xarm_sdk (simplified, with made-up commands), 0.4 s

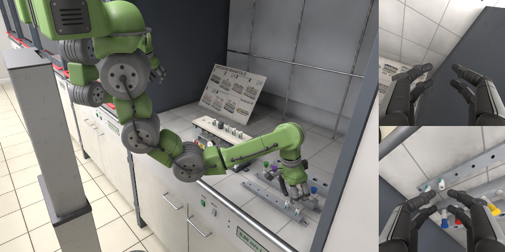R 524 -461 74, 24 -10 -97, 40 92 1, 21, tips 18 -19 147, 18 19 147, -18 18 147, -18 -18 147. L 510 443 270, 37 21 -91, -50 87 0, 36, tips 19 26 147, 18 -26 147, -18 -26 147, -18 26 147. Base. Camera -160 -802 695, 52 72 -46, 81 -59 -1
right.set_servo_cartesian([523.8, -460.7, 74.4, 179.5, 15.1, 156.5])
right.set_gripper_position(144)
right.move_thumb(18.0, -18.7, 146.6)
right.move_index(18.4, 18.7, 146.5)
right.move_middle(-18.4, 18.5, 146.6)
right.move_ring(-18.4, -18.1, 146.5)
left.set_servo_cartesian([510.2, 442.8, 270.1, -179.9, 24.9, -149.9])
left.set_gripper_position(245)
left.move_thumb(18.8, 26.2, 146.7)
left.move_index(18.4, -26.2, 146.6)
left.move_middle(-18.4, -26.0, 146.5)
left.move_ring(-18.4, 25.7, 146.7)
base.move(0.0, 0.0, 0.0)

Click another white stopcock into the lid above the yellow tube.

right.set_servo_cartesian([523.5, -459.9, 67.9, 179.7, 15.2, 156.5])
right.set_gripper_position(142)
right.move_thumb(18.0, -18.8, 146.6)
right.move_index(18.4, 18.4, 146.3)
right.move_middle(-18.4, 18.6, 146.5)
right.move_ring(-18.4, -17.6, 146.3)
left.set_servo_cartesian([510.1, 443.4, 269.8, -179.8, 24.9, -149.8])
left.set_gripper_position(246)
left.move_middle(-18.4, -25.6, 146.5)
left.move_ring(-18.4, 25.6, 146.8)
